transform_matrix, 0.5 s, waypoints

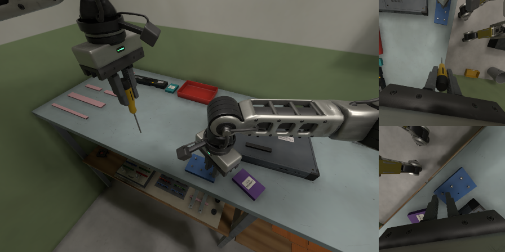R 337 -73 895, 0 0 -100, 83 56 0, 19. L 420 129 1094, 0 -2 -100, -87 50 -1, 21. Base. Camera 120 -2 1307, 69 -2 -72, -3 -100 0
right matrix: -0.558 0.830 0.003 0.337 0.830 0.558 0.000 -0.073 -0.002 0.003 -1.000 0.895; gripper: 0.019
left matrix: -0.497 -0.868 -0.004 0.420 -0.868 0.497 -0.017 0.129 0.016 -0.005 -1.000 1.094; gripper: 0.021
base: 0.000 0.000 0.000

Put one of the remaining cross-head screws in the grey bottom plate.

right matrix: -0.551 0.834 0.003 0.340 0.834 0.551 0.000 -0.073 -0.001 0.003 -1.000 0.877
left gripper: 0.000
